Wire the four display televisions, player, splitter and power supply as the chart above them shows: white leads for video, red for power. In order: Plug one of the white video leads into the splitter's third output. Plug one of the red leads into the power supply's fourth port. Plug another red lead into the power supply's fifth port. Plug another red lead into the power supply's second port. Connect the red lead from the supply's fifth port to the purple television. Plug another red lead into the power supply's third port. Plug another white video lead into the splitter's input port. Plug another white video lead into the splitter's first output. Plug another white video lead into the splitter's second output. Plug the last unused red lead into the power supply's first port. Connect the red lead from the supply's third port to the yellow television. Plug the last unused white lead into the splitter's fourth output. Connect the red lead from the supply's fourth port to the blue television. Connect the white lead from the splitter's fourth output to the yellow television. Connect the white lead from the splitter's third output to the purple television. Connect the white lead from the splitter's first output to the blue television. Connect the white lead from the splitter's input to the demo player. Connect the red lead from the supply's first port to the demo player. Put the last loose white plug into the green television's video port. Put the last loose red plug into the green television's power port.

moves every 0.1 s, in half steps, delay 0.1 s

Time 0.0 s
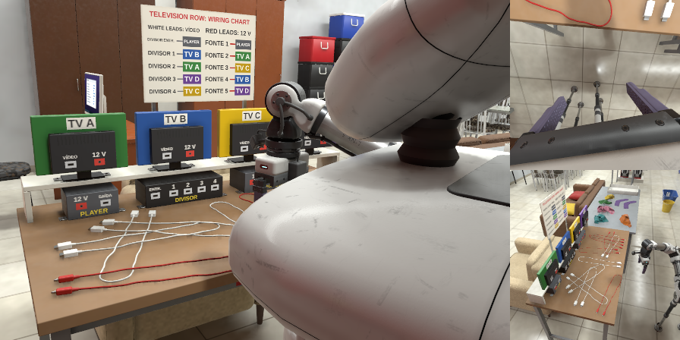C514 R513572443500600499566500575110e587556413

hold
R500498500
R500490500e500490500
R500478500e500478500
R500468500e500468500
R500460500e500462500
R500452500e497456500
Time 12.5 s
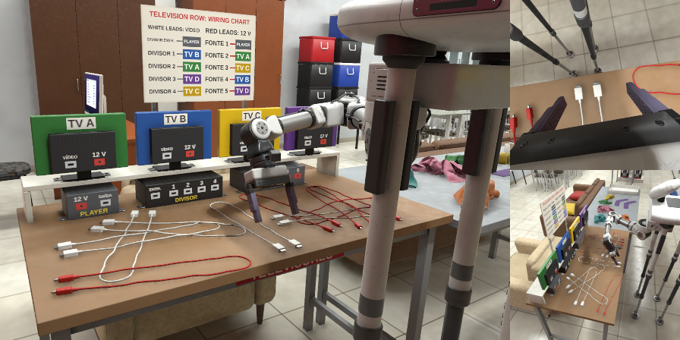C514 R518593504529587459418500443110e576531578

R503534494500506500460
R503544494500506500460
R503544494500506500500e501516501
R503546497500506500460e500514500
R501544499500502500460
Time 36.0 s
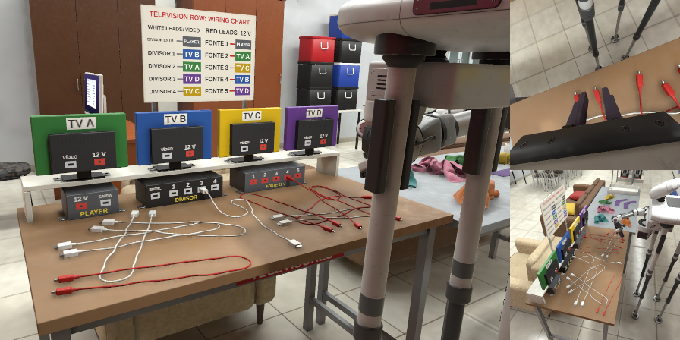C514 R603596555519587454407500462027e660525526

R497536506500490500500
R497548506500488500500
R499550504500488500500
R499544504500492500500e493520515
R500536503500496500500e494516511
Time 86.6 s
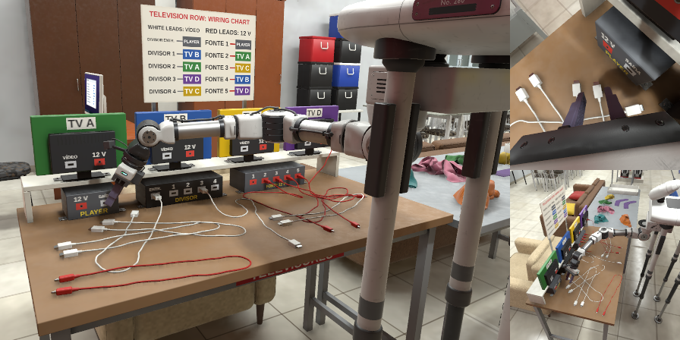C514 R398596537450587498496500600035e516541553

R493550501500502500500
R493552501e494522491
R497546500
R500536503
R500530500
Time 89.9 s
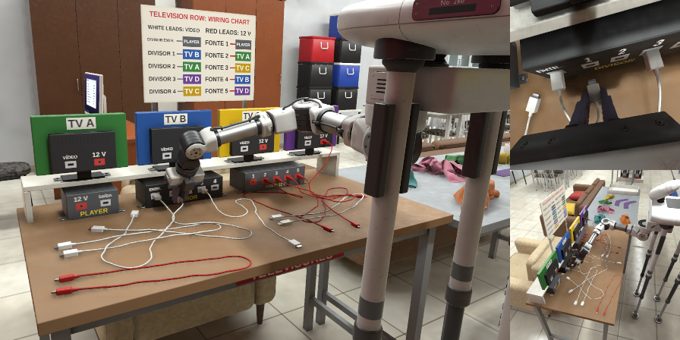C514 R442606574475587543586499551020e541534569

R500500500
hold
R499500501
R496494510
R494488517499500501500
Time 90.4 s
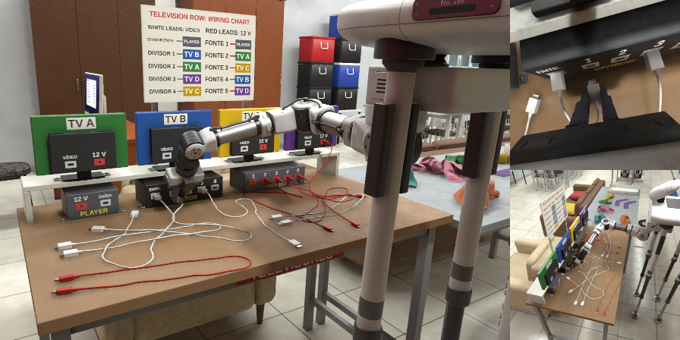C514 R441606574475587543586499551020e541534569

R493488518
R493492515
R494498511
R496500510
R494500511e494494497
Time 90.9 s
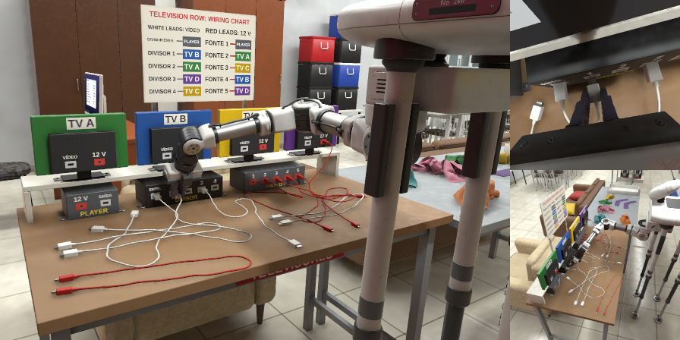C514 R439604578475587542586500551020e541534569

R493500513
R491500514
R489500517
R487502518
R486502520
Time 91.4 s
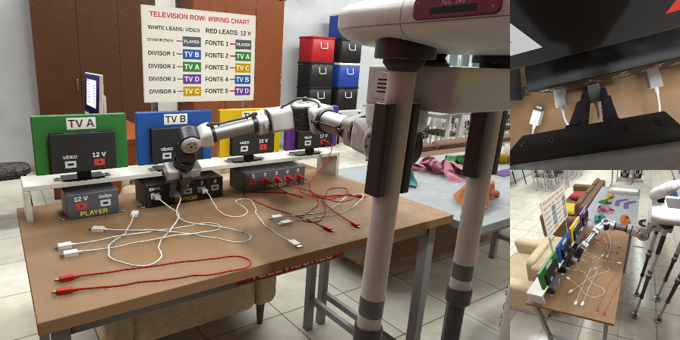C514 R438604581476588541586500551020e540534569

R487502518
R491502514
R496502507
R499500501
R499500499
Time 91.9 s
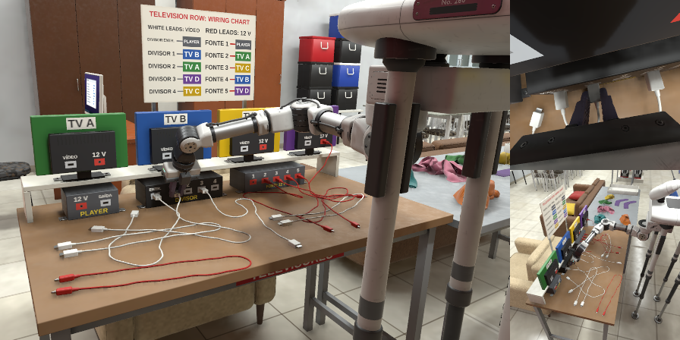C514 R438604581475587542586500551020e539535569

hold
hold
hold
R500500500501500501515
hold
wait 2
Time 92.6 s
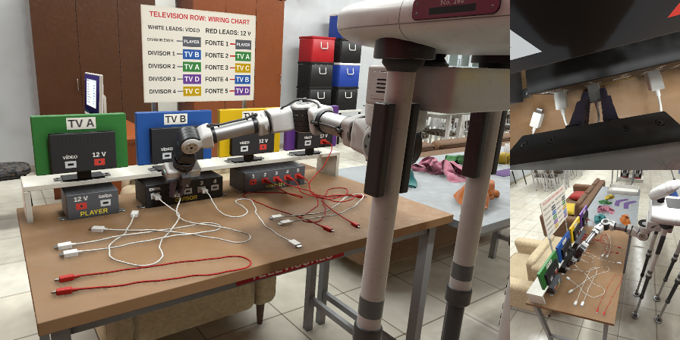C514 R438604581475587543586500551020e540535569

hold
hold
R500498497
R507486487
R516472470e516476504
R530458451e518462504
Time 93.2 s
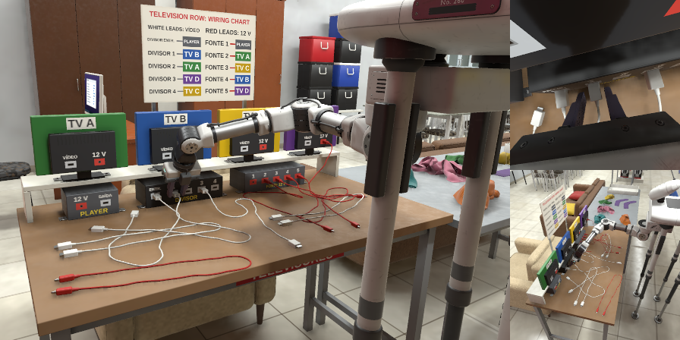C514 R438603580474587543586500551035e540534569

R539450434500500500500e525460506
R542448414499496501500e524460504
R538452399499492501500e517460500
R509460390500478500500
R473472389501462499500
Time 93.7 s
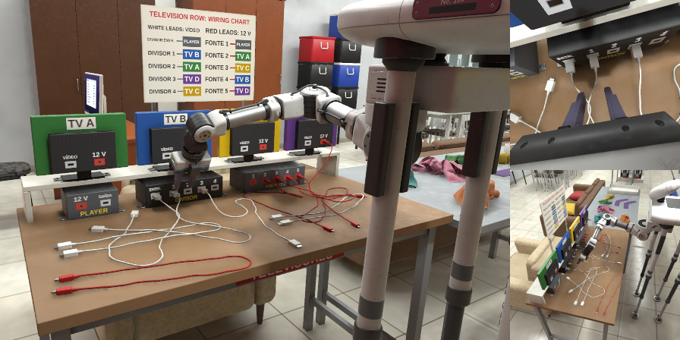C514 R448590561472586542584501554035e546523570

R434486399501448499500e455500480
R410498411500440500500e445512475
R400504418500438500500e438522471
R399508420500436500500e439528470
R398512418500436500500e437532464
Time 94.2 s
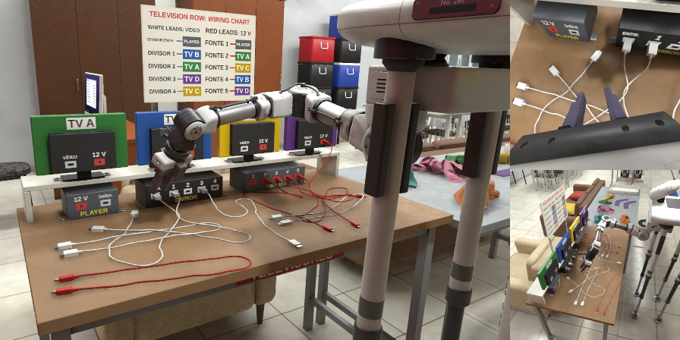C514 R431587535457586526551500586035e534524564

R399516420500438500500e433538457
R399518420500438500500e431542450
R399520423500438500500e431546441
R402524423501438501500e429552430
R406528427501442501500e426550416
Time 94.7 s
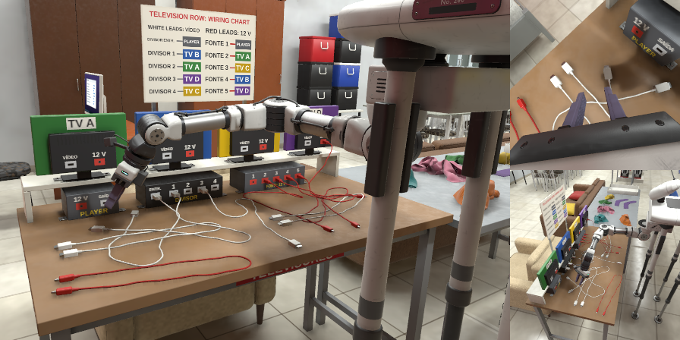C514 R404591513451587497495500600035e515534551

R419526437500450500500e434542410
R434520450500458500500e443534410
R454514464500470500500e458522429
R472512477500482500500e474512447
R486504491500492503500
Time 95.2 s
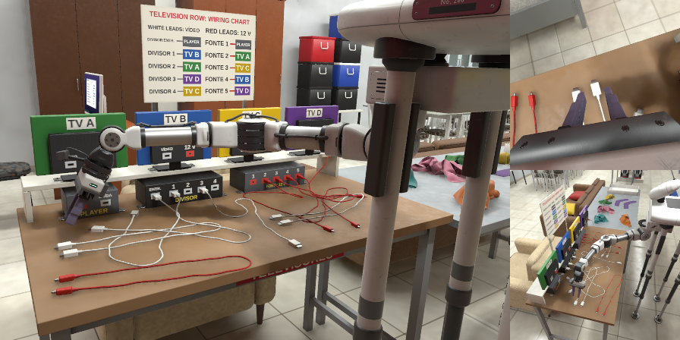C514 R384596497456587476454501589035e499544529

hold
R500502500500500500500
hold
hold
R501518501
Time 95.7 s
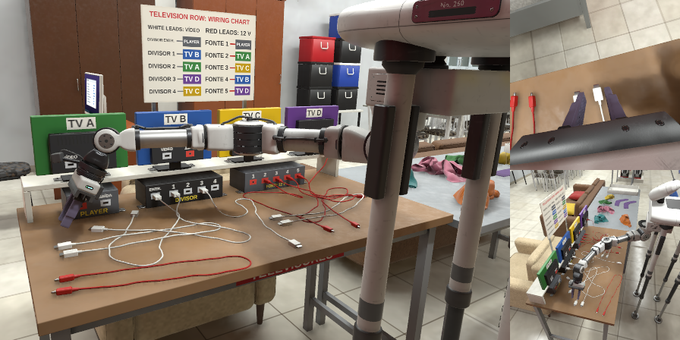C514 R383596496457586474450501587035e497545526

R501536501501500501500
R500548503
R501550501
R500544500
R500538500501500499500
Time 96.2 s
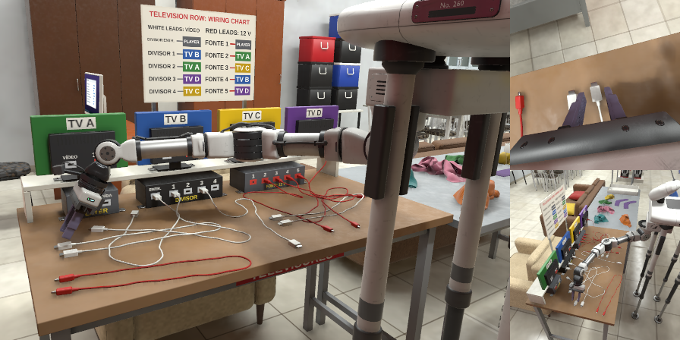C514 R383605496456586475450500587035e498550525

R500530500
R501524499500500500465
R500514500
hold
hold
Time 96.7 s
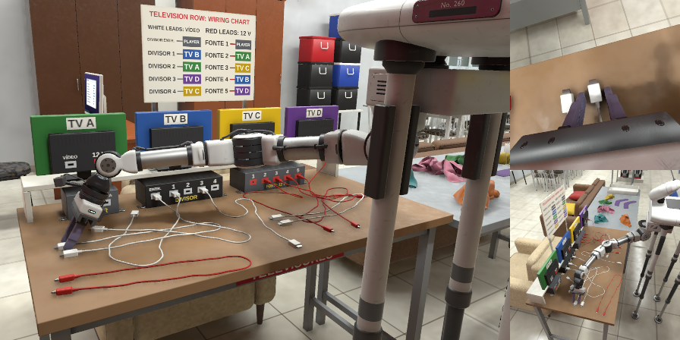C514 R383611496456586475450500587035e497553524

hold
hold
hold
hold
hold
hold
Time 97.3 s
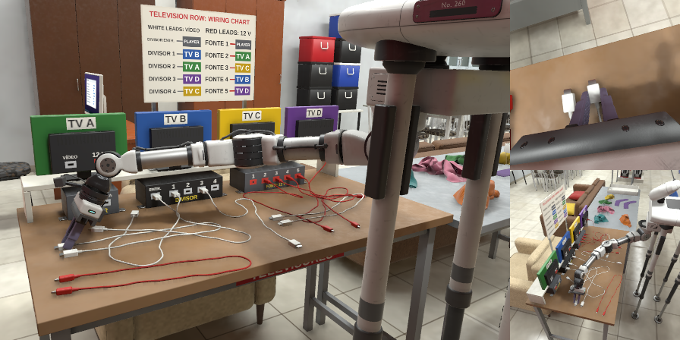C514 R383611496457586474450501587020e497554524

R497488506
R501464510504504501500e504470518
R518434516503512500500e517454545
R541422530500522500500e533446574
R566434550500536500500e557442598
R588456567499548499500e574444604
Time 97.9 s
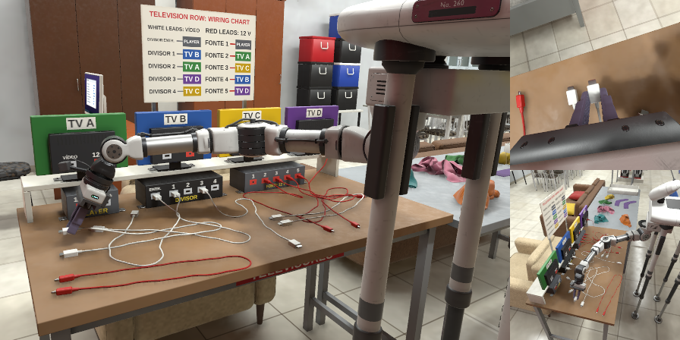C514 R387600500454587480458499591020e501545533

R600466576497552500500e580444595
R601470577497554500500e581444580
R604476577499556499500e577448564
R604482577499556499500e576456554
R604488580499556499500e573462546
